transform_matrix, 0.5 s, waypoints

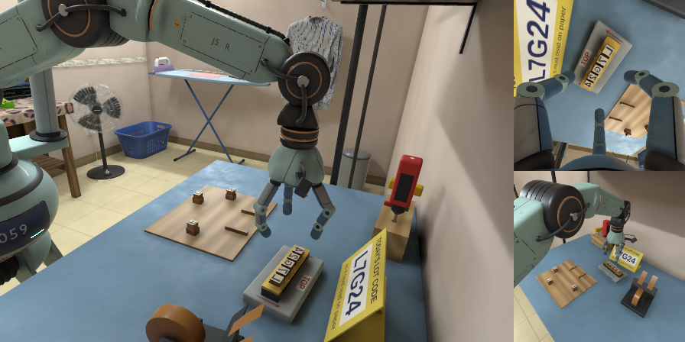R 648 135 140, 0 0 -100, -99 12 0, 81, tips 0 -48 147, 42 24 147, -42 25 147. Base. Camera 769 -322 442, -35 85 -40, 91 41 5
matrix: -0.115 -0.993 0.005 0.648 -0.993 0.115 0.004 0.135 -0.004 -0.004 -1.000 0.140; gripper: 0.081; thumb: 0.000 -0.048 0.147; index: 0.042 0.024 0.147; middle: -0.042 0.025 0.147
base: 0.000 0.000 0.000

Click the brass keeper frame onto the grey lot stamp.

done
